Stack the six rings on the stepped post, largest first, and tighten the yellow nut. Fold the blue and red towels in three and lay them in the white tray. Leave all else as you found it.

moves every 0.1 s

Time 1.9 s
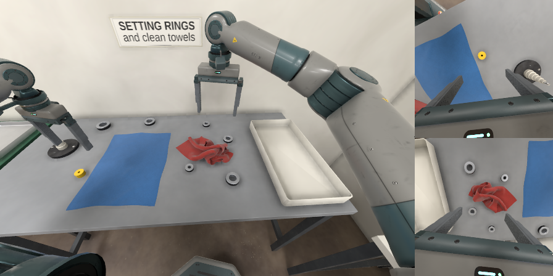C543 R506582373500600500402500519128e574540328 L368603349500600500402500518128e336556272

R501499499 L500499498
L501493498
L501484498
R501499498 L501476498
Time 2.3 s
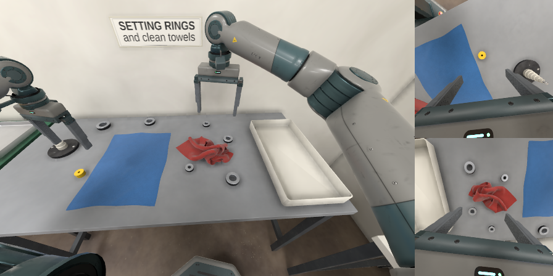C543 R506582373500600500402500519128e574540328 L368602349500600500402500518128e336554272

L501471498
L500476498
L500484498
hold
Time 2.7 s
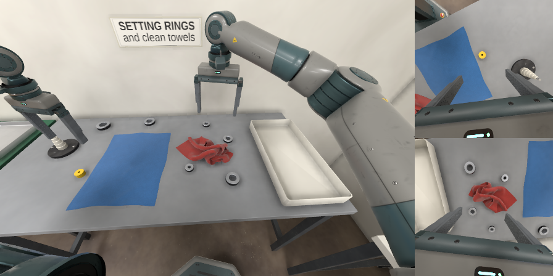C543 R506582373500600500402500519128e573540328 L368594349500600500402500518128e336547272

hold
hold
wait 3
L501498497
L501498496
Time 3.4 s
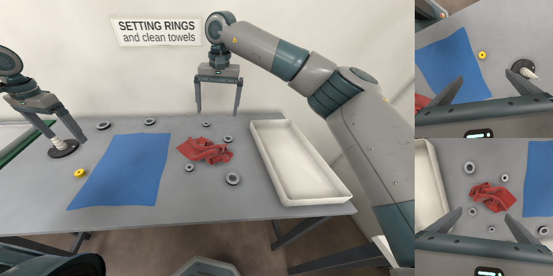C543 R506582373500600500402500519128e574540328 L368594348500600500402500518128e336546272

hold
L501498497
hold
hold
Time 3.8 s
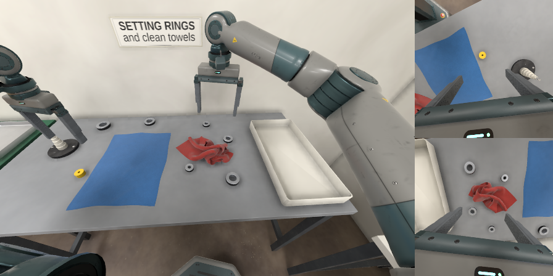C543 R506582373500600500402500519128e574540328 L368594348500600500402500518128e336547272

B500502500
B500509501
B501520501
B501531502
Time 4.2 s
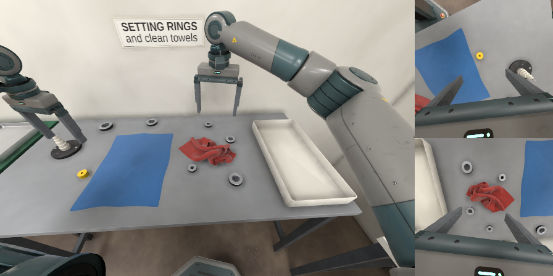C543 R506581373500600500402500519128e573540328 L367593348500600500402500518128e336547272

B502542503
B502550504
B502555504
B502558504
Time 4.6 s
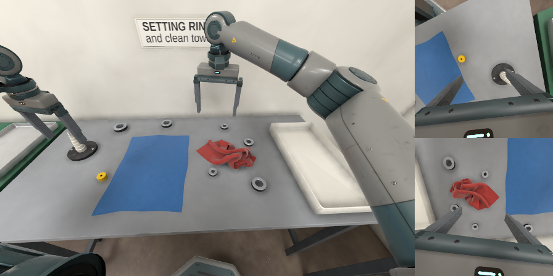C543 R506582373500600500402500519128e576539327 L368594348500600500402500518128e339548272

B502558504
B502556504
B502551503
B502544503
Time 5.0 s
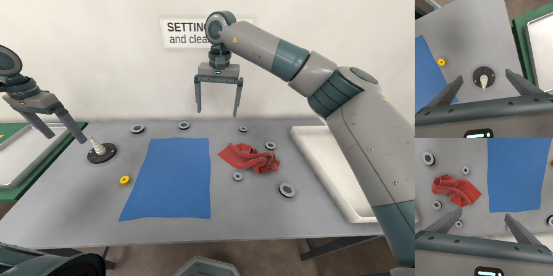C543 R507582373500600500402500519128e574540327 L368594348500600500402500519128e336547272

B501534503
B501523502
B500511501
hold
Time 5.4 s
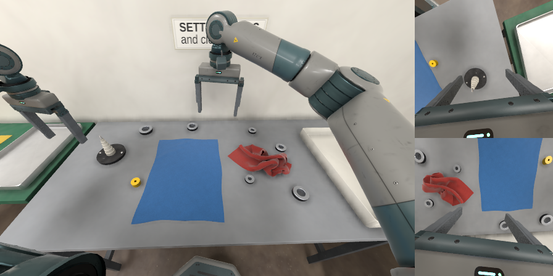C543 R507582373500600500402500519128e575540327 L369594348500600500402500519128e337547272

hold
hold
hold
hold
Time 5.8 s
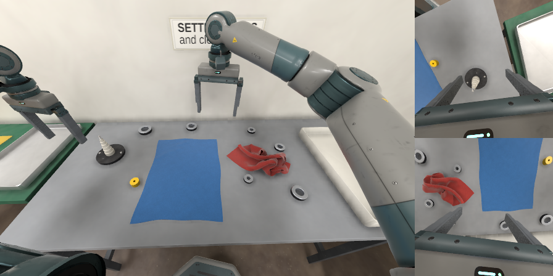C543 R506582373500600500402500519128e574540328 L368594348500600500402500518128e336547272

hold
hold
hold
hold
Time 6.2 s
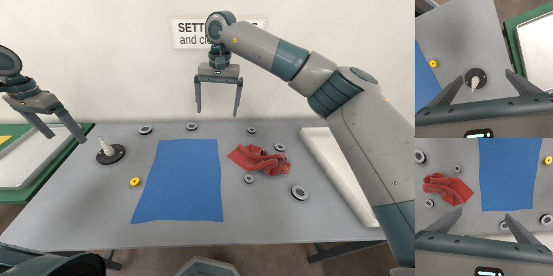C543 R506582373500600500402500519128e573540328 L368594348500600500402500518128e336547272

hold
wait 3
L500499499500499499500
L500500500
L499502501501499498500
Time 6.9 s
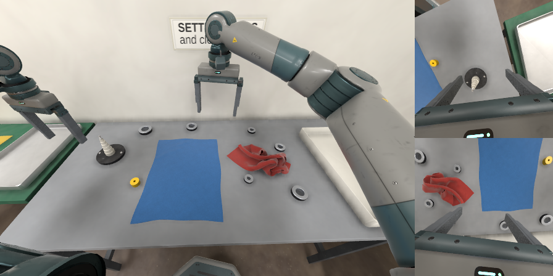C543 R506582373500600500402500519128e574540328 L368594348501600500402501518128e336547272

L499503502501498497500
L498503502502498496500
L498504503501498496500
L499505505501498496500
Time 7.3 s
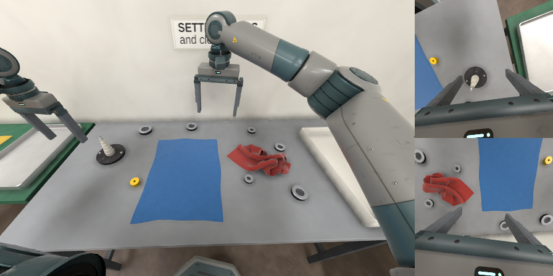C543 R506582373500600500402500519128e574540328 L367595349505600501401505516128e336552272

L499506506501497495500
Re498501500 L501507508502497494500e500511502
Re498501500 L501507509502497494500e501517504
L503508511502497493500e502518507
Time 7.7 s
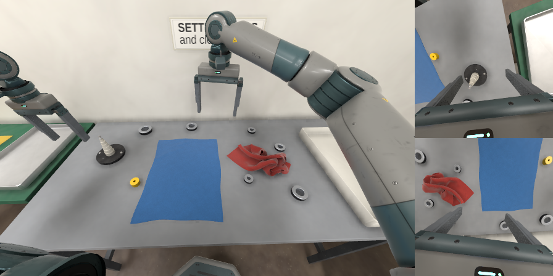C543 R506582373500600500402500519128e574540328 L367598352511599503401510513128e336555273

L504508513502497493500e503519509
L506509514502498493500e504521511
L508509516502498493500e505522513
L511509518502499493500e506522515
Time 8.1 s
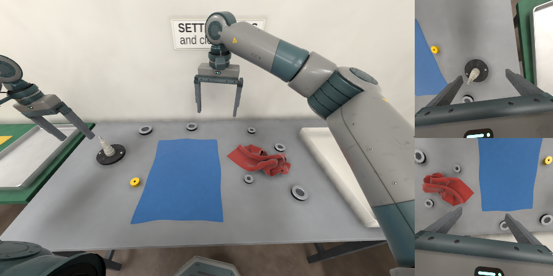C543 R506582373500600500402500519128e574540328 L369601357519598505402518511128e337561275

L513508520502499493500e508523519
L516508523502500493500e510523523
L518507525502500493500e511521524
L521507526502501493500e513519528
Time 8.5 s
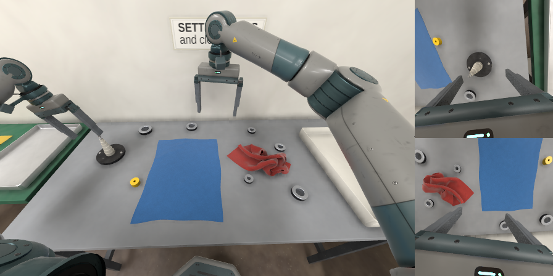C543 R506582373500600500402500519128e574539328 L373604365527596506404526510128e339567281

L523505527501501494500e514515529
L526503528501502495500e516513532
L528501529501502496500e517509533
L529499530501503496500e518505534
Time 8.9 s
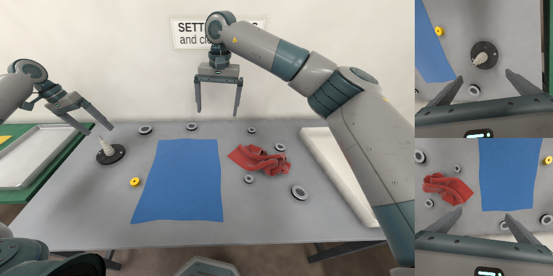C543 R506582373500600500402500519128e574539327 L379605373532594506406531512128e344571291

L531497530501503497500e520503536
L532495530501503498500e521499537
L532493529501503500500e522496537
L532491528501504501500e522491536
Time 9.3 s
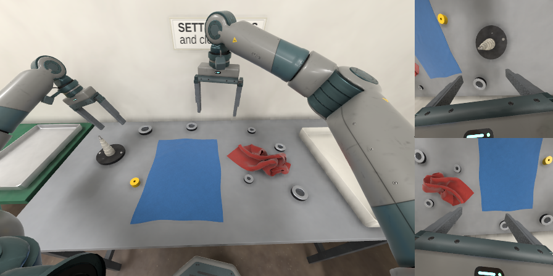C543 R506582373500600500402500519128e574539327 L390605384536593505407534516128e350571302

L532490526500504502500e523489535
L531490524500504504500e523485534
L529490522500504505500e524483534
L527490520499504507500e524480531
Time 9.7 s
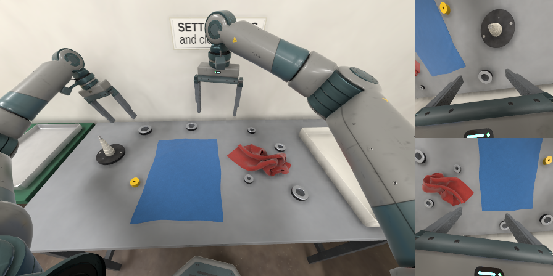C543 R506582373500600500402500519128e574539327 L400602392533594503407531520128e357566312

L524490518499503508500e525480531
L522489516499502509500e524478528
L519489514499502509500e523478525
L516488512499502510500e522476523
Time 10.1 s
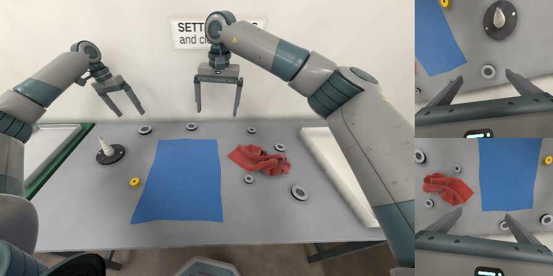C543 R506582373500600500402500519128e573539327 L407600398524597500405523522128e364560321

Re498501500 L513487511499502510500e522476521
L510487510500501510500e520476518
L508486509500500510500e520477517
L506486508500500509500e518478514
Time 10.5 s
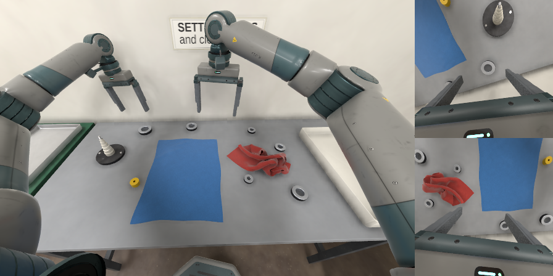C543 R506582373500600500402500519128e573539327 L410596402513599499404513524128e369552326

L504486506500500508500e517480513
L503486506501500507500e515482511
L502488504501500507500e513484509
L501489503501500506500e511487507
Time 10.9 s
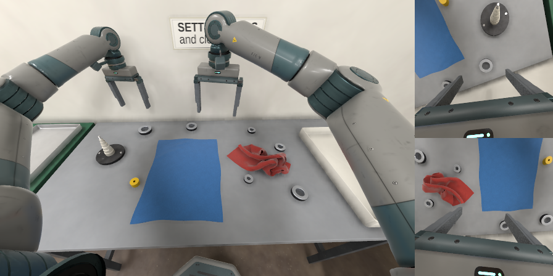C543 R506582373500600500402500519128e573539327 L411593404506600499403506524128e374546329

L501491502501500505500e510489507
L501493502e507492504
L501495501
hold
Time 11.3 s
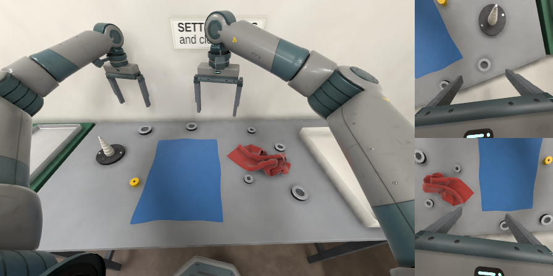C543 R506582373500600500402500519128e573539327 L411590405501600500403501524128e375542330

hold
hold
R508492494e506493498 L500509498500499501469
R516486487e519482493 L500521498
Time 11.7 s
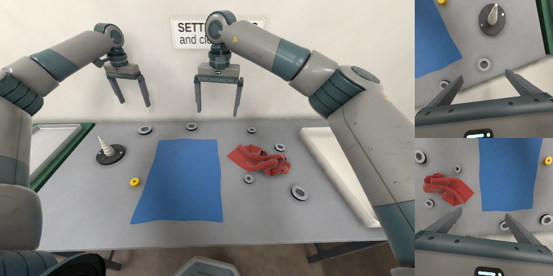C543 R507581372500600500402500519128e574539327 L411592405500600500403500523110e375542330

R530483477e538471486 L500539498
R542487467e553462478 L500552499
R554493458e566461470 L500561498
R561500452e572473466 L501562499
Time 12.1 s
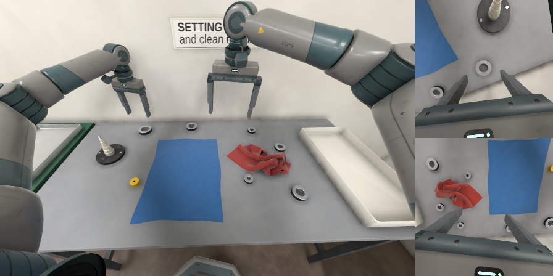C543 R520577363500600501402500519128e589528321 L411608405500600500403500523097e374549329

R565505448e573489465 L501553498
R566509447e572503464 L501541499
R567511447e569510462 L500525499
R566513447e567513458
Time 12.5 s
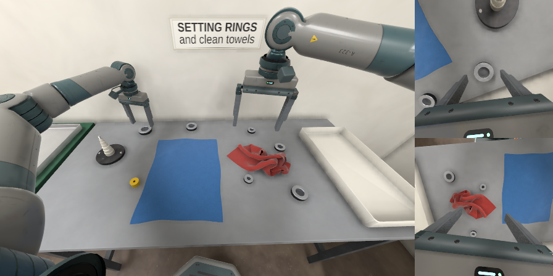C543 R540580346500600501402500519128e612525309 L411621405500600500403500523097e373556329

R566514448
R566515448
R566516448
R565517449
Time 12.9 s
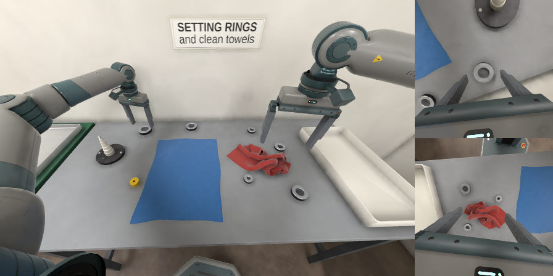C543 R561585331500600501402500519128e633530294 L411622405500600500403500523097e372556329

R561517452e551519441
R556516456e544517442
R546513463
R535510471
